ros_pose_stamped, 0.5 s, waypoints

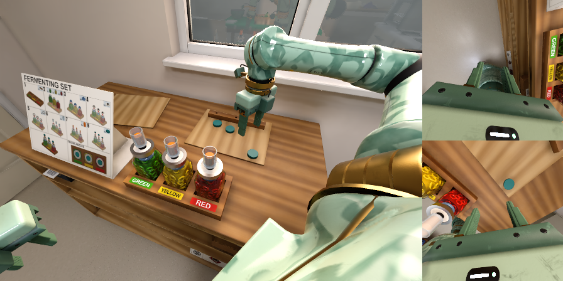R 362 -388 195, -1 1 -100, 0 -100 -1, 60. L 403 149 168, 17 1 -98, 9 -100 0, 40. Base. Head -40 45. Camera 143 -52 519, 54 -45 -71, -64 -77 0
right_pose: {position: {x: 0.3616, y: -0.3879, z: 0.1946}, orientation: {x: -1.000, y: -0.001, z: 0.006, w: 0.007}}
right_gripper: {position: 0.0602}
left_pose: {position: {x: 0.4028, y: 0.1489, z: 0.1684}, orientation: {x: -0.995, y: -0.045, z: -0.087, w: 0.004}}
left_gripper: {position: 0.0403}
base: {forward: 0.0000, left: 0.0000, turn_left: 0.000}
head: {pan: -0.697, tilt: 0.787}

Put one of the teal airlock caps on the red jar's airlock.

right_pose: {position: {x: 0.3635, y: -0.4506, z: 0.1015}, orientation: {x: -1.000, y: 0.000, z: 0.000, w: 0.001}}
left_pose: {position: {x: 0.4029, y: 0.1490, z: 0.1683}, orientation: {x: -0.995, y: -0.045, z: -0.087, w: 0.004}}
base: {forward: 0.0002, left: 0.0000, turn_left: 0.000}
